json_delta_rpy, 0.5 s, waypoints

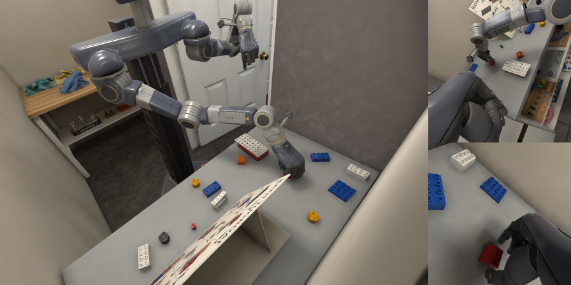R 671 85 26, 0 0 -100, 100 -4 0, 28, tips 15 17 124, 15 77 125, 6 44 74, -10 41 66, -22 39 60. L 282 301 260, 1 0 -100, -77 64 0, 0, tips 21 -44 80, 17 -48 125, 6 -43 75, -10 -41 66, -23 -38 59. Base. Camera 876 -396 651, -59 44 -67, 69 72 -13

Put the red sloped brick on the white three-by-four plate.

{"right": {"position": {"x": -0.1, "y": -0.7, "z": -5.9}, "rotation": {"roll": 0.0, "pitch": -0.1, "yaw": 0.0}, "grip": 0.23, "thumb": {"thumb_x": 0.0, "thumb_y": 4.5, "thumb_z": 0.0}, "index": {"index_x": 0.0, "index_y": -4.0, "index_z": 0.0}, "middle": {"middle_x": 0.0, "middle_y": 0.0, "middle_z": -0.4}, "ring": {"ring_x": -0.1, "ring_y": 0.3, "ring_z": 0.1}, "little": {"little_x": 0.8, "little_y": 0.1, "little_z": -0.7}}, "left": {"position": {"x": -0.3, "y": 0.1, "z": 0.1}, "thumb": {"thumb_x": 0.8, "thumb_y": -0.8, "thumb_z": 0.4}, "index": {"index_x": -0.2, "index_y": 0.0, "index_z": 0.3}, "middle": {"middle_x": -0.1, "middle_y": 0.2, "middle_z": 0.1}, "ring": {"ring_x": 0.0, "ring_y": 0.2, "ring_z": 0.2}, "little": {"little_x": 0.1, "little_y": 0.0, "little_z": -0.1}}, "base": {"forward": 0.1, "left": -0.1, "turn_left": 0.0}}
